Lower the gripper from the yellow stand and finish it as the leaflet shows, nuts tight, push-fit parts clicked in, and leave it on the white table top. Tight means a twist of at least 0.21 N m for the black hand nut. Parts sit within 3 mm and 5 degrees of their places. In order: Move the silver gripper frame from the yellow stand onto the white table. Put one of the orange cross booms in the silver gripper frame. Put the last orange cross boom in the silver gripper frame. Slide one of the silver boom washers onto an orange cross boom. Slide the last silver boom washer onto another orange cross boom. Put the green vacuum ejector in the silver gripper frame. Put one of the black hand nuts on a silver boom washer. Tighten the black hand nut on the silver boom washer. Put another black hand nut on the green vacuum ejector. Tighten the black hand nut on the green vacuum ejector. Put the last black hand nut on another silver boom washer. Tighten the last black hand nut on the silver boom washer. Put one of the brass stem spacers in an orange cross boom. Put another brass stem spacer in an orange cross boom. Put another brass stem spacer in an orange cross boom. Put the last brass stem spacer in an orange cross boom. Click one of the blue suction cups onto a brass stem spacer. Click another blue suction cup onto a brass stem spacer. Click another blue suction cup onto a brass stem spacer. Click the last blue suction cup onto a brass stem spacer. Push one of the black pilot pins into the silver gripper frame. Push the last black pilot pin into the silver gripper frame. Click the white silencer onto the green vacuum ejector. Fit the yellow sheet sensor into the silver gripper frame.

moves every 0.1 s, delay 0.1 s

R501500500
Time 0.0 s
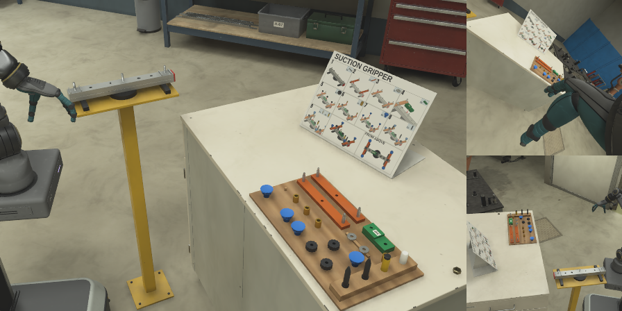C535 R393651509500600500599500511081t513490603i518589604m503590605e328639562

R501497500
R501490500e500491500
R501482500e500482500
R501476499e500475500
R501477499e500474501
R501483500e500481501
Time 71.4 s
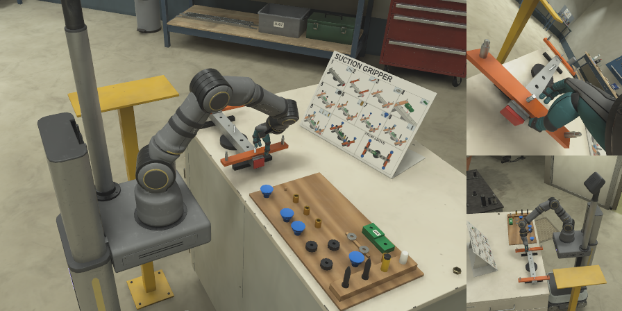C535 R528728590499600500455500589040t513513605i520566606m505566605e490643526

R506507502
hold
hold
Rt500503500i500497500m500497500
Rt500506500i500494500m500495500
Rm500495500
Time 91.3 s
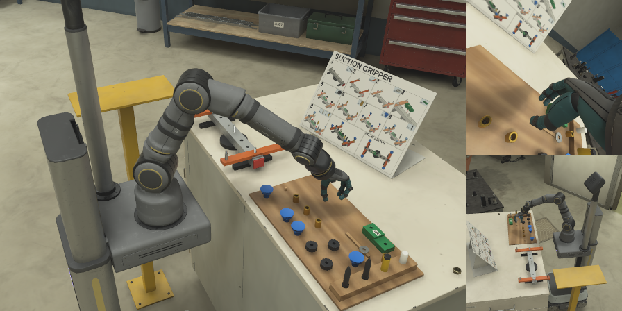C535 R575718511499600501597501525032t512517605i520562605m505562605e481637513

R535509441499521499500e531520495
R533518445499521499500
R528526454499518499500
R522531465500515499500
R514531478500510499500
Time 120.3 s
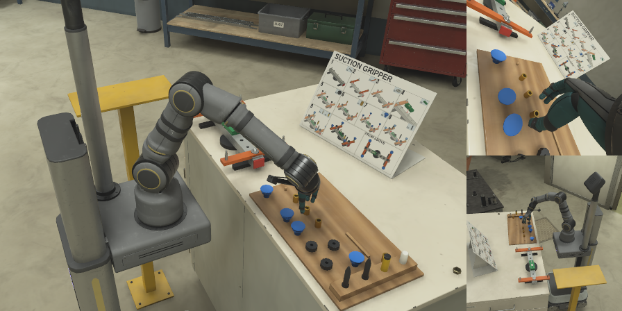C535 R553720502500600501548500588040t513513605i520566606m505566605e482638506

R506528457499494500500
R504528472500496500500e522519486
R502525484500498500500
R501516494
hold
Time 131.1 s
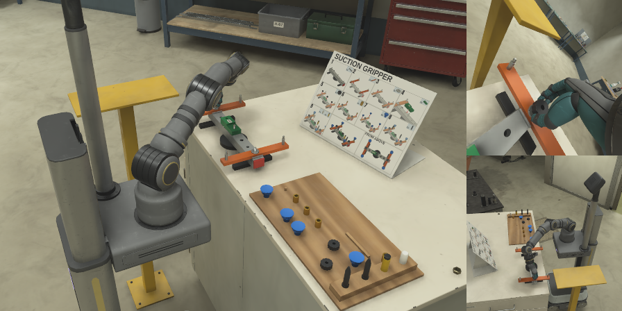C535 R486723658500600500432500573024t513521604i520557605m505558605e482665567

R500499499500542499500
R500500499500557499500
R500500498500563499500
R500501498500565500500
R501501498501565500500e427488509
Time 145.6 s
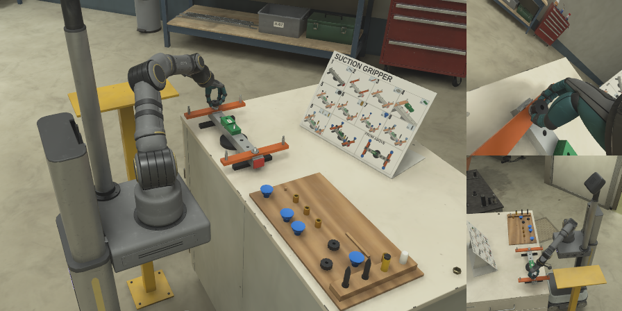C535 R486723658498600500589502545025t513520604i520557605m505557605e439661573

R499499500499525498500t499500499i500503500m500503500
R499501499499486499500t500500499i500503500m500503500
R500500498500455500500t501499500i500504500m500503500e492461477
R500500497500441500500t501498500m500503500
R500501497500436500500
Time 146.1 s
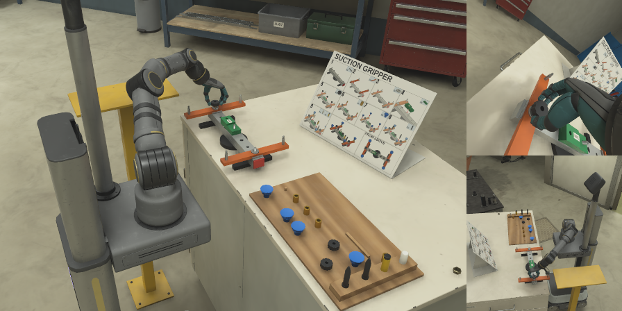C535 R486723658499600500591501542032t512517604i520561605m505561605e439659571

R500501498500434500500t500499500i500502500
R500500499501434500500
R500497500501434500500
R500495501502434500500
R501493501502434501500
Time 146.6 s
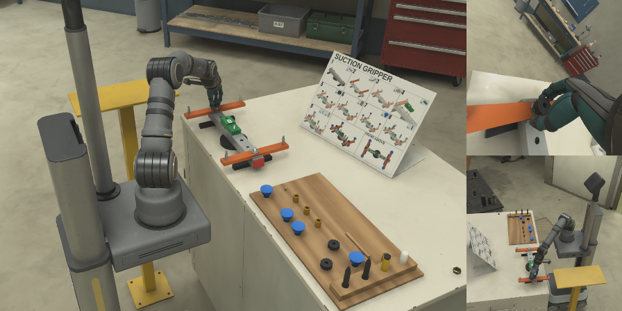C535 R486725657501600497517503598035t512516604i520564605m505563605e465649562

R502493501502434502500
R503495501502434503500i500499500m500499500
R503497500502443503500t501504500i500495500m500495500
R504499498501457502500
R503499497501474501500t500504500i500495500m500495500
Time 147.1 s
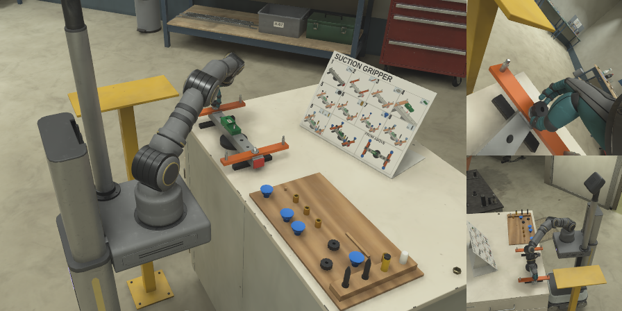C535 R486723658501600500432501573031t513517604i520561605m505560605e482667569

R501500498500487501500t500498500i500495500m500495500
R501500498t500499500i500499500m500499500
Rt500507499i499497499m500498499
Rt501513498i499494498m500495498
R501499498500501500500t501516497i499492498m500493497
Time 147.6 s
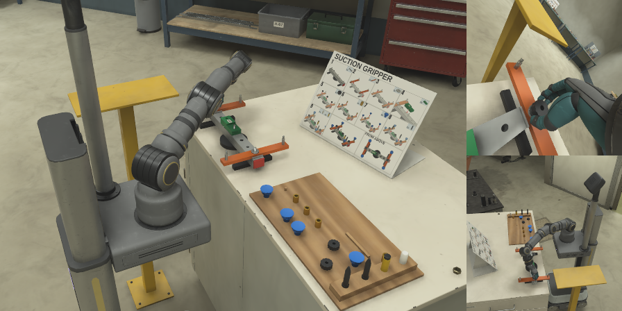C535 R486723658500600500421500561026t513519604i520558605m505558605e482673571

R501499499500512500500t501514497m500492497
R500499499500528500500t501514496i499491498m500491497
R500499499500542500500
R500499498500553500500
R500500498500562500500t502515496e459451483
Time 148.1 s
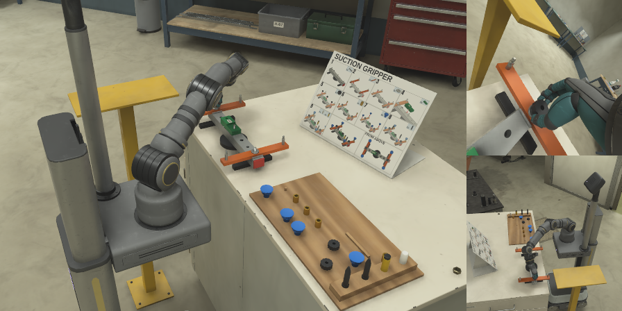C535 R486723658500600499445500584024t512520604i521556605m506557605e480658564

R500501498500567499500
R500501498500569499500
R501501498500569500500
R501500498501570500500
R501499499501570499500
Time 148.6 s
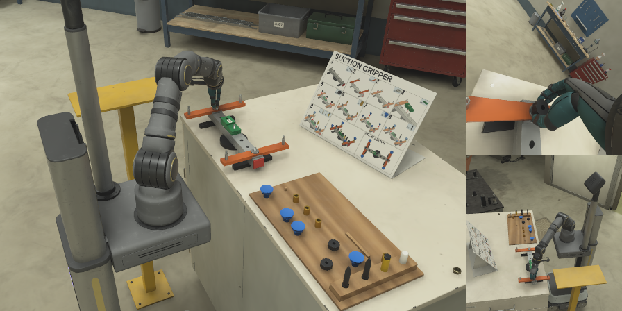C535 R486724658498600499540502592024t512521604i521557605m506558605e452649565

R500498500500570497500t502511497i498493498m499493498
R500498500500567497500t500505499i499497499m500497499
R500498501500564497500t499500500i500501500m500501500
R499498500500537498500t499500500m500502500
R499499499499497499500t500500499i500503500m500503500
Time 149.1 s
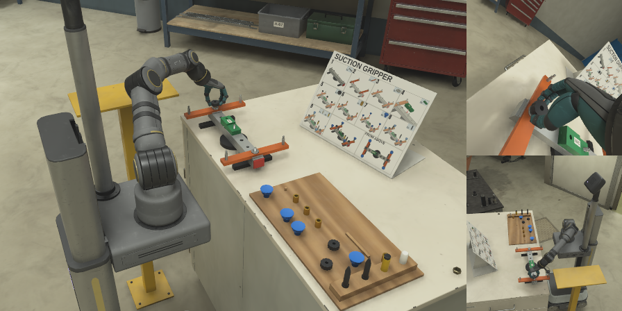C535 R487723658499600501599501517028t512517604i521557605m506558605e439669577

R499500498499463500500t500500499i500503500m500503500
R500500498500444500500t500499500i500504500m500503500
R500501498500437500500t500498500
R500501498500435500500t500499500i500502500m500502500
R499500499501434500500i500502500
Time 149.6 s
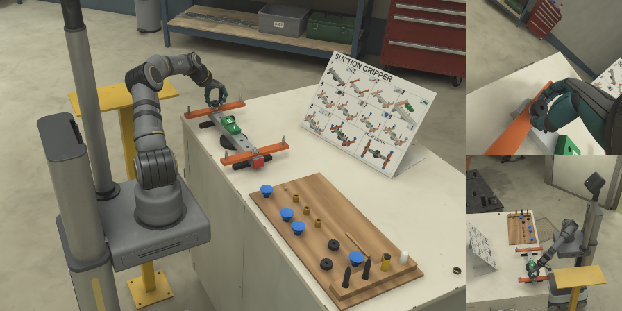C535 R486724658499600499573501568033t512516604i521562605m506562605e445652567

R500498499501434500500t500500501
R500495500502434500500i499501500
R501493501502434501500
R502493501502434502500e558531503
R502495501502434503500t500499500
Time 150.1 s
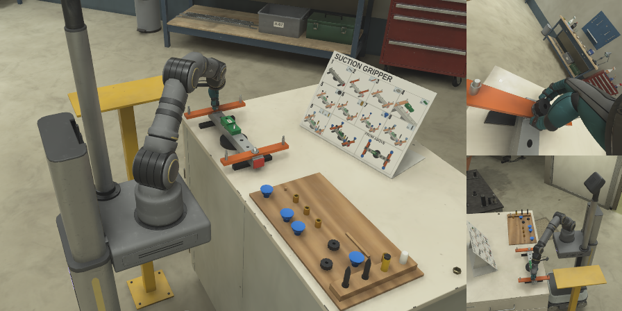C535 R486724658502600498484502599035t512516605i520564605m506563605e474653562

R503497500502440503500t500505500i500495500m500496500
R503499499501453502500
R503499498501469501500t500501500i500495500m500496500
R501500498500483501500t500499500i500495500m500496500
Ri500495500m500496500
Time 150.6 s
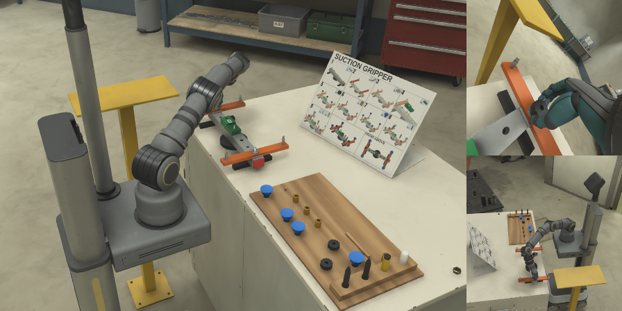C535 R486723658501600500423500564028t513518605i520559605m506559605e482671571

Rt500503500i500499500m499500500
Rt501510498i499497499m500498499
Rt501516496i499494498m500495498
R501499499500508500500t501516496i499492498m500493498
R500499499500523500500t501515496i499490497m500491497
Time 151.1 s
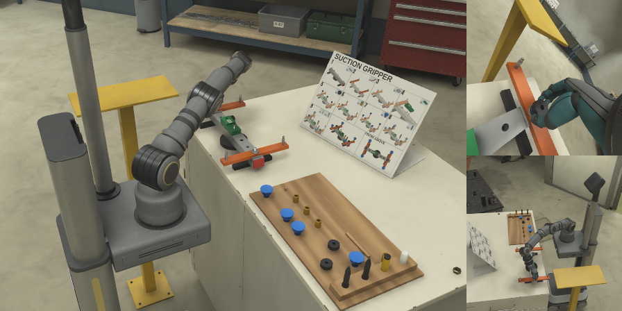C535 R486724658500600500421500561025t513521604i520558605m505558605e482672571

R500499499500538500500
R500499498500550500500i499491498
R500500498500559500500t502516496i499492498m499493498
R500500498500565499500
R500501498500569500500
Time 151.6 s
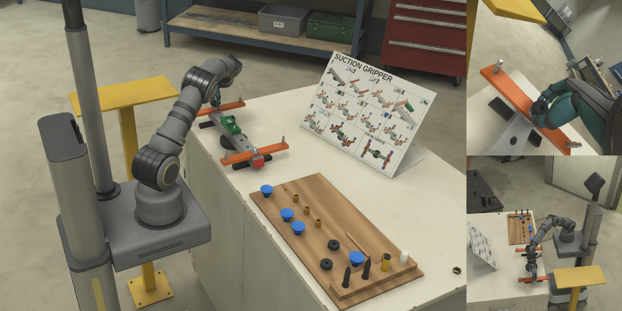C535 R486724658500600499474501596024t511520604i520557605m505557605e473652562

R501501498500570500500
R501500498500570500500
R501499499500569499500
R501498500500570497500t503514497e436541528
R500498500500568497500t501507499i499496499m500496499
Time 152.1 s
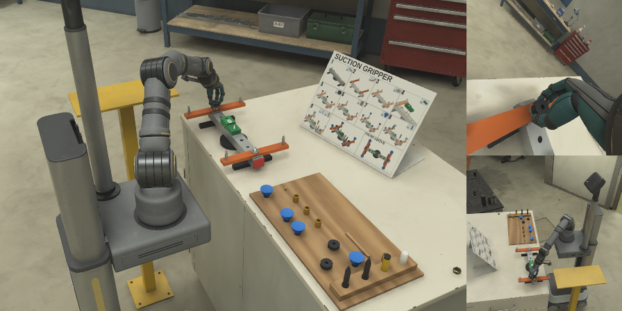C535 R486724658497600499569503572024t512521604i521558605m505557605e443654569

R500497501500565497500t499501500i500501500m500501500
R499498500500547497500t499500499m500502500
R499499499500510498500t500500499i500503500m500503500
R499500499499473499500t501500499i500503500m500503500
R500500498499448500500t501498500i500504500m500504500
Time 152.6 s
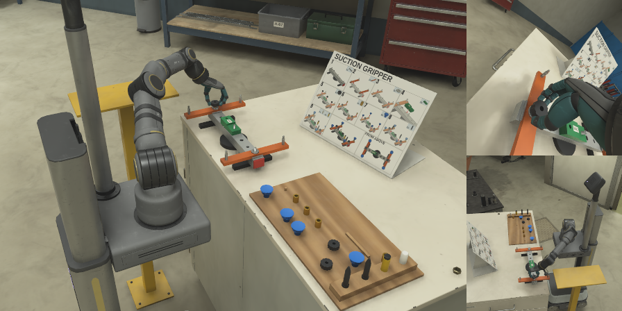C535 R486723658500600500598500518029t511518604i521559605m505559605e438665575

R500501498500438500500
R500501498500435500500
R499500499501434500500
R500498499501434500500t501499500
R500496500501434500500
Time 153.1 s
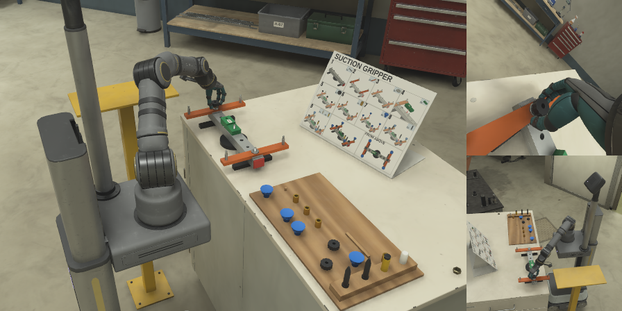C535 R486725658500600498546502589034t512516604i521563605m505563605e455648564

R501494501502434501500i499501500
R502494501502434502500
R503495501502434502500e549542511
R503496500502437502500t500503500i500497500m500497500
R503498499501449502500t500505500i500496500m500495500
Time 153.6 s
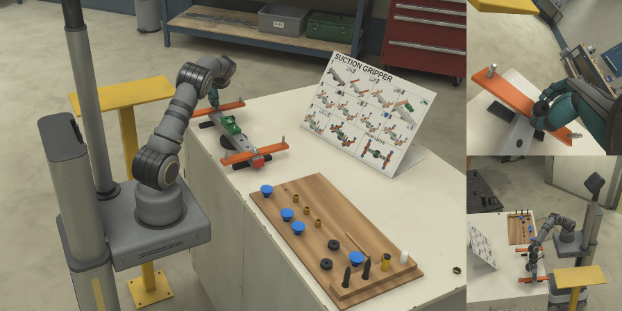C535 R486724658502600499453502588035t512516604i520563605m505563605e480660565

R503499498501464502500i500496500
R502500497500480502500t500499500i500496500m500495500
R501500498500491501500i500496500m500495500
Rt500500501i500501500m501500500
Rt501507499i500498499m500498498
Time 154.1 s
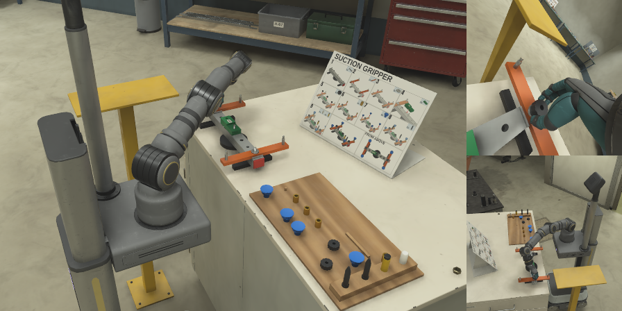C535 R486723658500600500421500561028t513517604i520558605m505557606e482672571

Rt501514498i499495499m500495498
R501500498500504500500t501516496i499492498m500492497
R500499499500518500500
R500499499500533500500t501512497m500492498
R500499498500547500500t502513497
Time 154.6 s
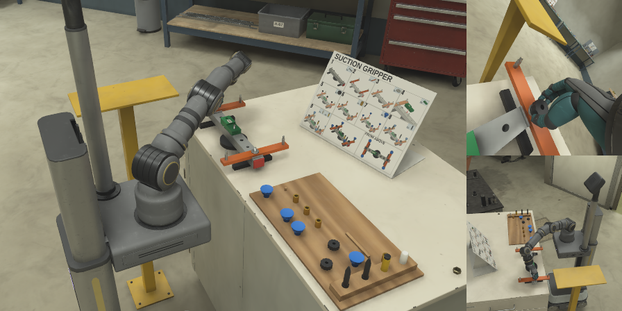C535 R486724658500600500428500570025t512520604i520558605m505558605e482665567

R500500498500557500500t502515496i499492499m500492498
R500500498500564500500i499493499
R500501498500568500500
R500501498500569500500t504515496
R500501498500570500500
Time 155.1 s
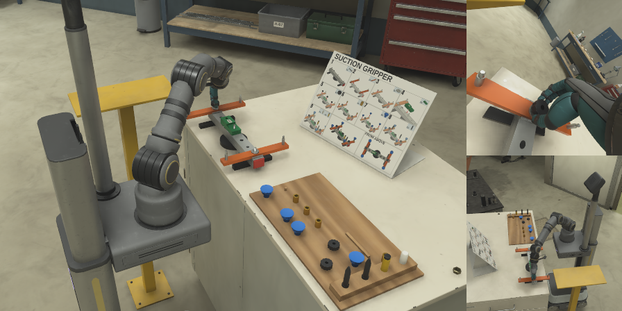C535 R486724658500600499508501600024t511521604i520558605m506558605e463648563

R500500499501570499500
R500498500501570498500
R500497501500569497500t501508498i499494498m500494498
R500497501500566498500t499502500i500499500m500499500
R500498501500557498500t499500500i500501500m500502500
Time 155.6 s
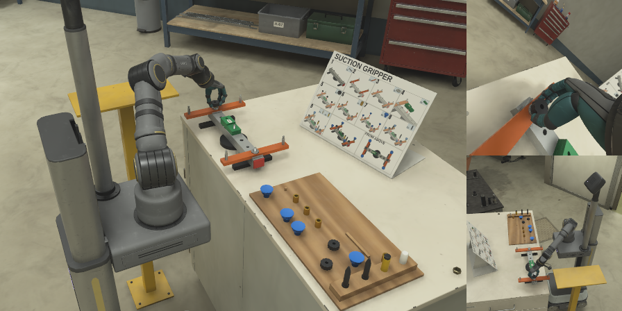C535 R487724658498600499590502544025t513519604i520558605m506557605e439662573

R499498500500522498500t500501499i500503500m500503500
R499500499500483498500t501500499i500504500m500503500e491488492
R499500499500453499500t501499500i500504500m500503500
R500500498500440500500t501498500i500503500m500503500
R500501498500436500500
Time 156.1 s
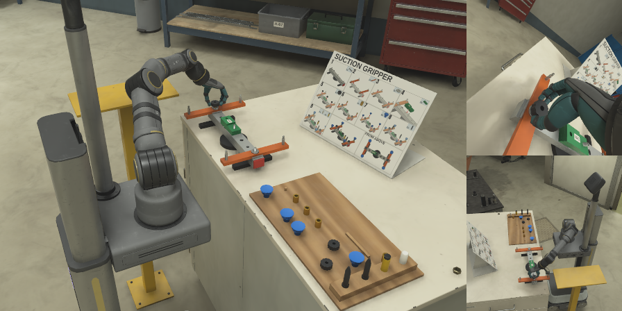C535 R486724658500600500590501544032t512517604i520562605m506561605e439658571

R500500498500435500500m500502500
R499499499501435500500
R500496500501434500500
R501494501502434501500t500499501
R502493502502434501500
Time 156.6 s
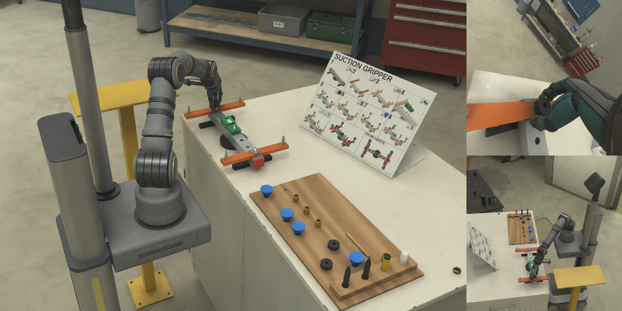C535 R486725657501600497515502599035t512516604i520563605m506563605e466649562

R502494501502434502500
R502495501502435503500t500502500i500499500m500498500
R503497499501445503500t500506500i500495500m500495500
R504499498501459502500m500495500
R503500497500475501500t500500499i500495500m500495500
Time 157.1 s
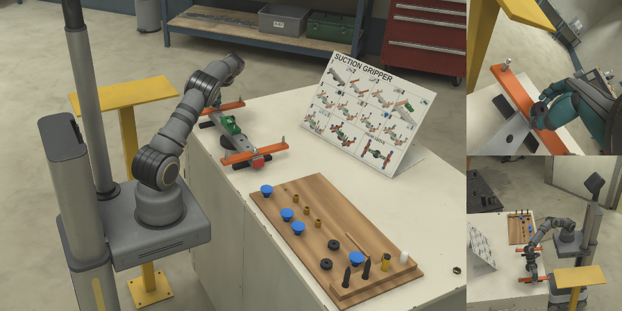C535 R486724658501600500431501573030t513517605i520560605m506560605e482668569

R502500498500488501500t500499500i500495500m500495500
Rt500502500i499500500m500499500
Rt501510498i499498499m500497498
Rt501516496i499495498m499494497
Rt501516496i499492498m499492497
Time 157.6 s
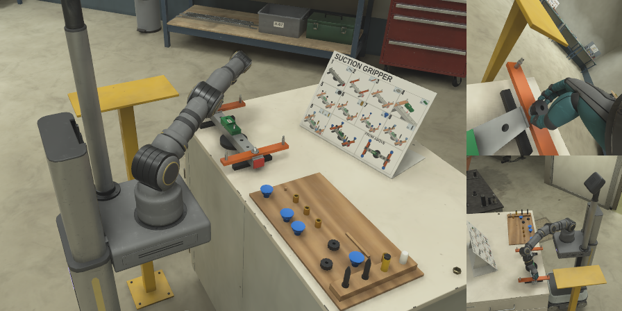C535 R486724658500600500421500561026t513520604i520558605m506558605e482673571

hold
R500499499500506500500i499492498m500491497
R500499500500521500500
R500499499500536500500e493451477
R500499499500549500500
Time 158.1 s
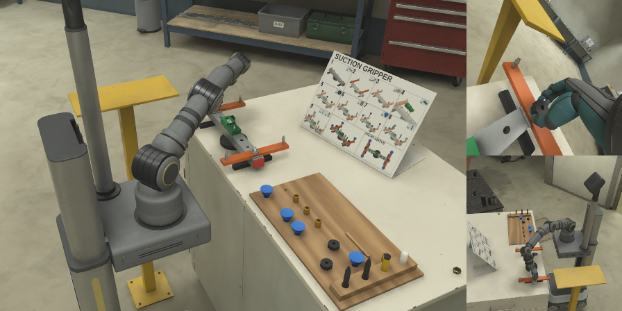C535 R486724658500600499434500575024t513520604i520557605m505557605e482665567

R500499498500559500500
R500500498500565499500
R500501498500569499500
R501501498500569500500
R501500498501569500500
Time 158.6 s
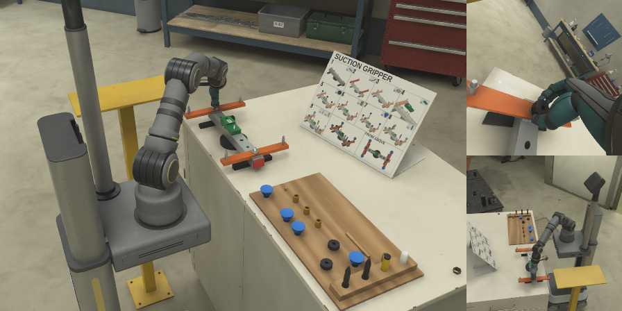C535 R486724658499600498523502597024t512521604i520558605m505558605e461648563

R501499499501570499500
R501498500500570498500
R500498500500569497500t500507498i499496499m500496499
R500498500500566497500t499500500i499500500m500501500
R500498500500551497500t499500500i500501500
